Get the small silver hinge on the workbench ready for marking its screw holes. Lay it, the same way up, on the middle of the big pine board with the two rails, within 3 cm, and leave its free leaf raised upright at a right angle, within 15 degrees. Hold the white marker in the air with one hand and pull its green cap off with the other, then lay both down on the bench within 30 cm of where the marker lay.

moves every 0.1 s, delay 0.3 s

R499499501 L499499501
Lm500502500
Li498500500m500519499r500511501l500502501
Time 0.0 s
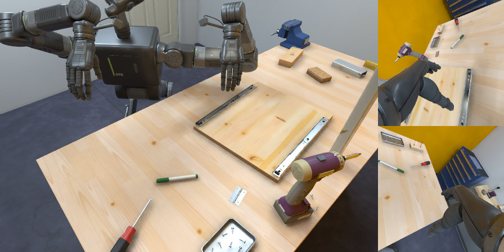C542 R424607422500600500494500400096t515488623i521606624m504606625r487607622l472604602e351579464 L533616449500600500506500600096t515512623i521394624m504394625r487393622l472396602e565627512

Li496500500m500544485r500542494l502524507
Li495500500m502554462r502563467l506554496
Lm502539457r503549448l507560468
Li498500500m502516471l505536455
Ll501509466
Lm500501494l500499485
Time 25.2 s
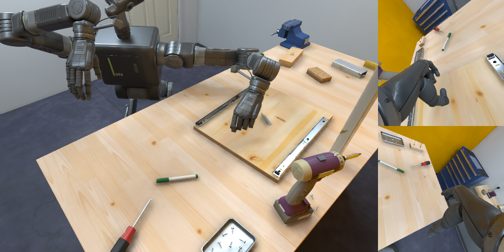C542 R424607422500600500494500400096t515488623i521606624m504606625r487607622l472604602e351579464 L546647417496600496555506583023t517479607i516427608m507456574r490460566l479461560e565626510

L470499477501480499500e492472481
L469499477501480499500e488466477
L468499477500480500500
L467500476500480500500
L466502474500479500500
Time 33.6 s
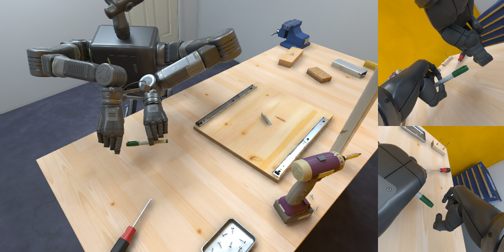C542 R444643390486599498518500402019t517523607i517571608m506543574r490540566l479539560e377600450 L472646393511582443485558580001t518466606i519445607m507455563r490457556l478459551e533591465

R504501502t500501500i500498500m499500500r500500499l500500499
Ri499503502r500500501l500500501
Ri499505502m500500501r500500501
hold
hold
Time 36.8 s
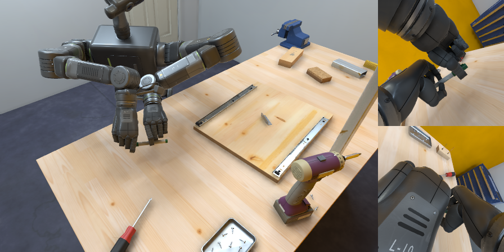C542 R455646391487599497518500402000t518536605i518558608m506544563r490541557l478541551e383602450 L472645393510582443486558581000t518464606i519445608m507455563r490457556l478459551e533591465

R485499499 L506499502i507528475
R483499499 L506499502
R481499498 L509499503
R482501496500497500500 L519502503
R483503493500494500500 L529506503502501500500
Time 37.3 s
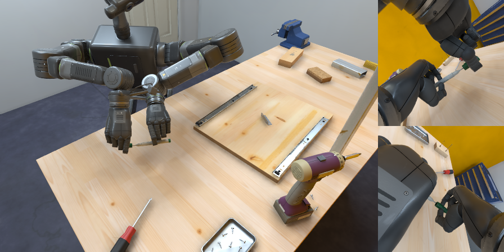C542 R449646390487599497518500402001t518536605i518558608m506545563r490543556l478542551e378602449 L475646393511582443485558580000t518464605i519445608m507455563r490457556l478459551e535591467

R486507492499492500500 L530509501507503500500
R488510493499491500500 L522511500513506500500
R490513495499491500500 L513511499516507501500
R491515497499490499500 L508511499517507501500
R494517498499490499500 L507511499517507500500
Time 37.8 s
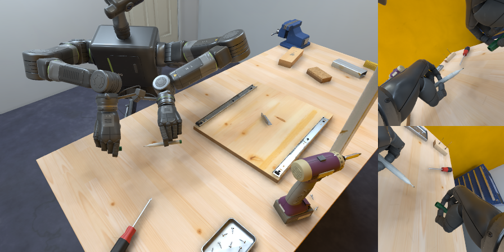C542 R441648387487599496524499403001t518536605i518558608m506545563r490543556l478542551e370603449 L485648394510584446487555583000t518464605i519445608m507455563r490457556l478459551e544595475

R495519499499491499500 L506512499517508500500
R497519500500493500500 L504512499517508501500
R498518500500496500500t503526483i507471475 L503513499517507501500
R499514501500498500500 L501511499515506500500
R499511501 L500511499513506500500t504473480i507528474
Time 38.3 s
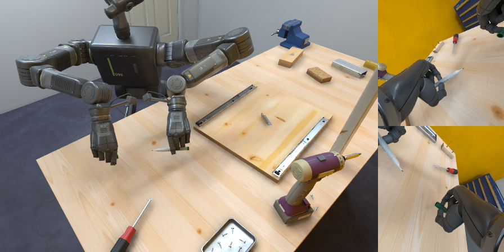C542 R438656385488599493539498408001t518536605i518558608m506545563r490543556l478542551e363609448 L490655394503596471497529596000t518464605i519445608m507455563r490457556l478459551e547595480

L499510499509505500500
L500508500507503501500
R499499501 L500505501
hold
hold
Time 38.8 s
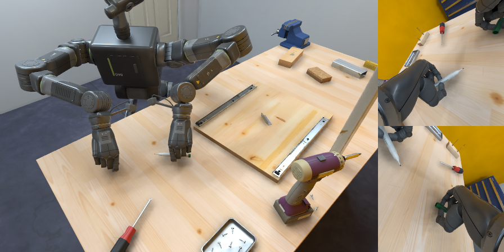C542 R438663385489599492543498410001t517536605i519558608m506545563r490543556l478542551e362613447 L491661394500600494507506600000t518464605i519445608m507455563r490457556l478459551e545593477

hold
R499502501 L499502502500500499500
R500506501499500499500 L499506502
R500507501 L499507502
R499505501 L499505501500500499500
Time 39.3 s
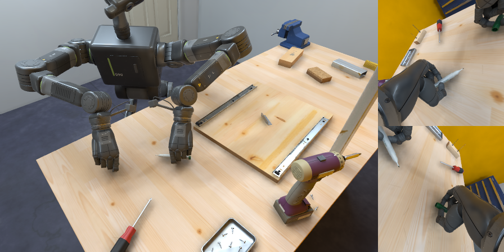C542 R437663385489599492543498410001t516536605i519558608m506545563r490543556l478542551e361613447 L491663394499600497508503600000t518464605i519445608m507455563r490457556l478459551e544593477

hold
hold
hold
hold
hold
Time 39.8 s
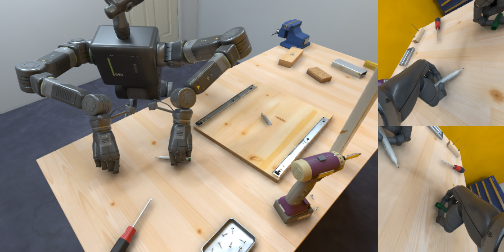C542 R438666384490599492543497410001t516536605i519558608m506545563r490543556l478542551e361614447 L491666394501600498508502600000t518464605i519445608m507455563r490457556l478459551e544594476

L500499500
hold
Lt504473481i507528473
hold
Rt505525484i507471474
hold
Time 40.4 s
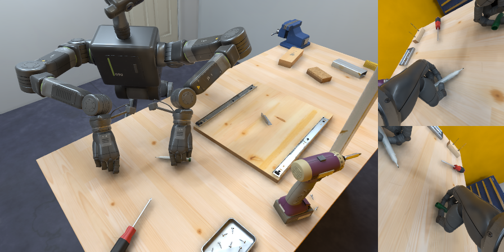C542 R438666384490599492543497410001t516536605i519558608m506545563r490543556l478542551e361614447 L491666394501600498508502600000t518464605i519445608m507455563r490457556l478459551e544594476

Rt503514493i504483489 Lt502485492i504517488
Rt500501500i500499500 L499499501t500500501i500501500
Rt500499500i500501500 Lt500501500i500499500
Ri500501500 Lt500501499i500499500
Rt500498500i500501500 L499500501t500501499i500499500
Rt500498500i500502500 Lt500502499i500498500
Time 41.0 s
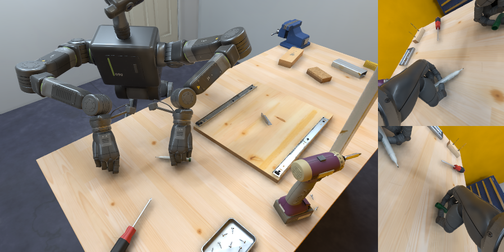C542 R438666384490599492543497410002t517535606i518558608m506545563r490543556l478542551e361614447 L491666394501600498508502600001t517465606i519444608m507455563r490457556l478459551e544594476

Rt500491501i499509499m500499504r500499504l501498502 Lt500508501i499490500m500501504r500501504l500500502
Rt500490502i499510500m500500506l500499502 Lt500509500i499488499m500501506l500501503
Rt501494500i499509500m500500506r500498507l500498505 Lt500505500i499489499m500500506r500503504l501502506
Rt501498500i500502500m500500506l500499504 Lt500502500m500500506r500501505l500501504
R500497501t501501500i500499500m500499506r500499505l501499506 L499497501i500501501m499500505r500501505l500500503
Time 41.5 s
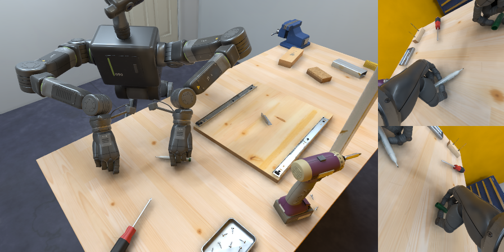C542 R437666385489599492543497410009t516530606i518563607m506545564r490543557l478541552e361614447 L491666394501600498508502600007t517470606i518440608m507455564r490458557l478459551e544594476

R500493501t501508498i501491497m500499502r500500501l501500502 L499493501t500500501i500503501m499501504r500500504l500500502
R499486502t501515495i502485494m500500497r500500498l501501499 L499486501t500499501i500503501
R499478503t502518493i503484493m500500497l501500497 L500477503t500498500i500502500m500500501l500500501
R498468506t500493502i499506503m500500502r500500502l500500502 L502468505r500500501l500500501
R497460509t499487505m500500502r500500502l500499503 L503460509
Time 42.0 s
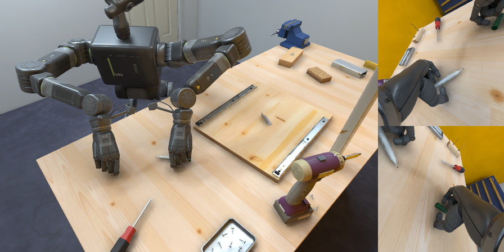C542 R438665384489599492543497410014t517527606i517567607m506544573r490540565l479539559e361614447 L491665394501600498508502600016t517475606i518432608m506456573r490460565l478460557e544594476

R495455515m500500502r500500502l500500502 L506455514
R493454520m500500502r500500501l500500501 L508453519
R492458523 L510458522l501501501e512500521
R492464523 L509464521
R494476518 L507476516
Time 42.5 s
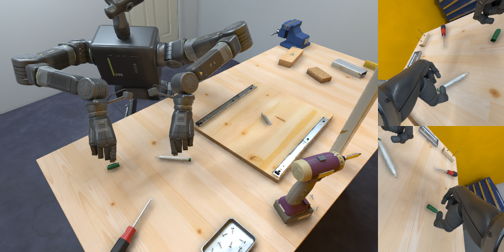C542 R437650387490599491543497410013t517527606i518567607m506544573r490540565l479539559e360606449 L492650397501600497508503600013t517473606i518433608m506456574r490460566l478460559e545589482

R497488509 L503488509
R498497503
hold
hold
L499498501
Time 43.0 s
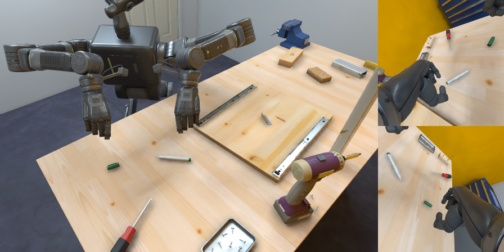C542 R434636396490599491543497410015t517526607i517568607m506544574r490540566l479539560e355598452 L496636405501600497508503600013t517473606i518433608m506456574r490460566l479461560e550590491

hold
hold
hold
hold
hold
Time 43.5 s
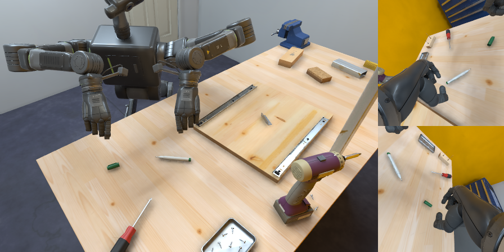C542 R434636396489599492543497410015t517526607i517568607m506544574r490540566l479539560e355598452 L496636405501600498508502600013t517473606i518433608m506456574r490460566l479461560e550589490

hold
hold
hold
hold
hold
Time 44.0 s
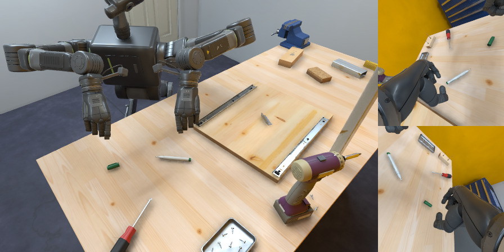C542 R434636396489599492543497410015t517526607i517568607m506544574r490540566l479539560e355598452 L496636405501600498508502600013t517473606i518433608m506456574r490460566l479461560e550589490

hold
hold
hold
hold
hold
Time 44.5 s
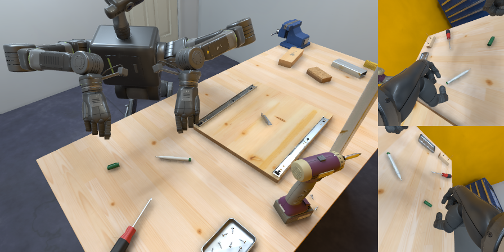C542 R434636396489599492543497410015t517526607i517568607m506544574r490540566l479539560e355598452 L496636405501600498508502600013t517473606i518433608m506456574r490460566l479461560e550589490

done
